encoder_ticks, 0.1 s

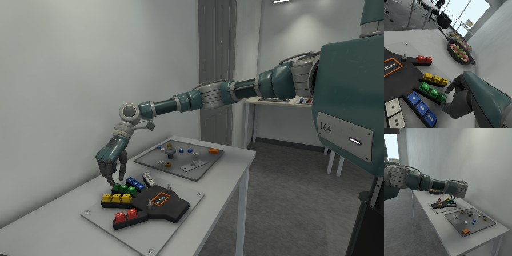R joints 72 43 -79 66 112 -56 -57, 648 -170 63, 3 7 -100, 40 91 7, 10, tips 15 29 124, 16 65 126, 7 43 70, -10 40 62, -21 38 56. Torso joints 722. Base. Camera 385 355 407, 2 -95 -31, -100 -1 -3
2864,2538,1151,2795,3324,1409,1402,10,15,29,124,16,65,126,7,43,70,-10,40,62,-21,38,56,722,0,0,2048

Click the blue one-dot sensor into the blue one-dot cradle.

2866,2636,1149,2912,3292,1449,1506,10,15,28,124,15,64,126,6,43,71,-10,39,64,-21,38,58,722,0,0,2048
